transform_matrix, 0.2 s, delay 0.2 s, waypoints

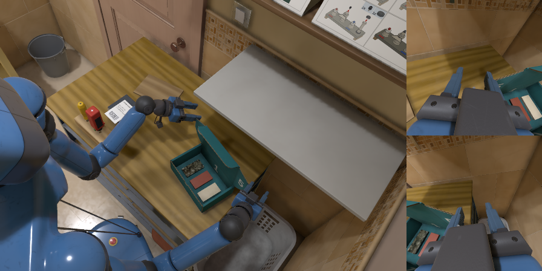R 655 -161 184, 81 38 -44, 42 -91 0, 52. L 622 247 185, 87 -24 -44, -26 -96 0, 52. Base. Camera 212 -401 1241, 31 43 -85, 87 -49 7
right matrix: 0.401 0.418 0.815 0.655 0.184 -0.908 0.376 -0.161 0.898 -0.001 -0.441 0.184; gripper: 0.052
left matrix: 0.426 -0.263 0.866 0.622 -0.117 -0.965 -0.235 0.247 0.897 -0.001 -0.441 0.185; gripper: 0.052
base: 0.000 0.000 0.000

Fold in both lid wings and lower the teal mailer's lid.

right matrix: 0.401 0.419 0.815 0.623 0.183 -0.908 0.376 -0.154 0.897 -0.002 -0.441 0.185
left matrix: 0.417 -0.254 0.873 0.590 -0.112 -0.967 -0.228 0.234 0.902 -0.003 -0.432 0.185
